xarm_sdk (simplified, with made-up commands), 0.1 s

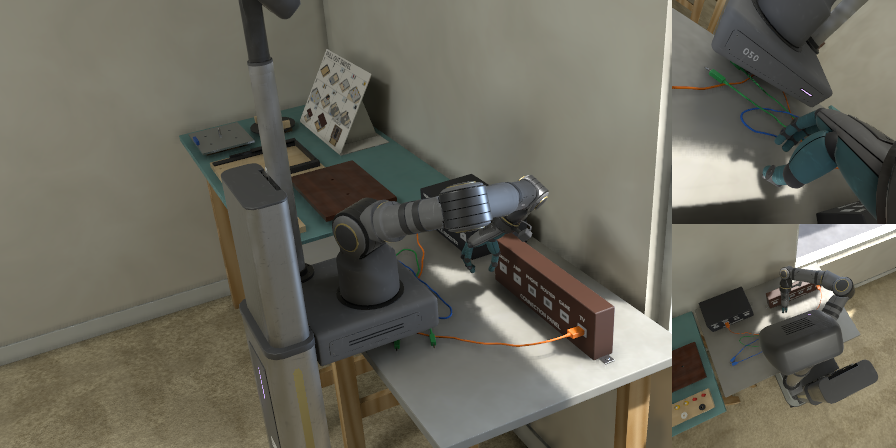R 344 4 100, -1 2 -100, -83 56 2, 30, tips 13 18 105, 20 60 105, 5 61 105. Base. Camera -466 -1385 1080, 28 84 -46, 92 -38 -12
arm.set_servo_cartesian([344.1, 3.8, 99.7, 178.8, 0.9, -123.8])
arm.set_gripper_position(313)
arm.move_thumb(12.8, 18.2, 104.6)
arm.move_index(19.9, 60.1, 105.2)
arm.move_middle(5.2, 60.9, 105.0)
base.move(0.0, 0.0, 0.0)

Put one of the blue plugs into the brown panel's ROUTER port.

arm.set_servo_cartesian([327.8, 78.8, 100.4, 178.8, 1.9, -110.8])
arm.set_gripper_position(312)
arm.move_thumb(12.7, 18.3, 104.5)
arm.move_index(19.9, 60.0, 105.2)
arm.move_middle(5.2, 60.9, 104.8)
base.move(-0.1, 0.0, 0.0)
